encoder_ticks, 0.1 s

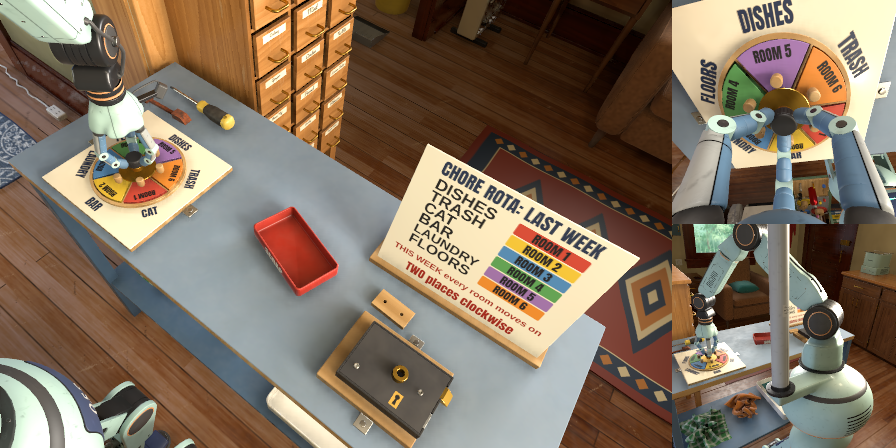R joints -34 38 102 -7 33 168, 396 288 57, -1 1 -100, -62 -79 0, 26, tips 0 -21 146, 18 10 146, -18 11 147. Torso joints 275. Base. Camera 143 -343 724, 48 29 -83, 62 -78 8
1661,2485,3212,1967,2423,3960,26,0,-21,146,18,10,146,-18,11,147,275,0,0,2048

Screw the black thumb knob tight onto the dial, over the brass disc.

1661,2481,3212,1969,2428,3956,11,0,-7,140,-2,1,136,2,-2,134,275,0,0,2048
